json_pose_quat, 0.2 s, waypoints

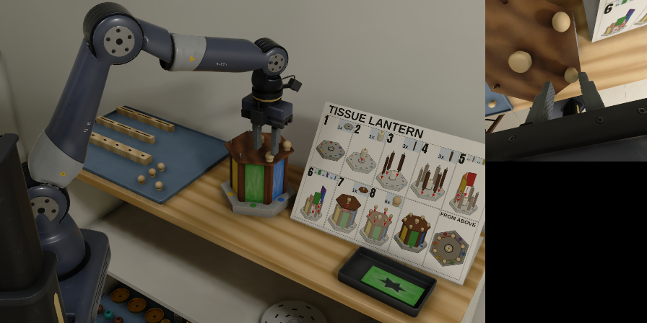R 255 -479 189, 0 -1 -100, -59 -80 1, 36. Base. Camera -862 -384 842, 85 -3 -53, -3 -100 1
{"arm": {"position": [0.255, -0.479, 0.189], "rotation": [0.003, 0.950, -0.312, 0.001], "gripper": 0.036}, "base": [0.000, 0.000, 0.000]}

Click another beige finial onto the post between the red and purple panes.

{"arm": {"position": [0.267, -0.443, 0.204], "gripper": 0.039}}
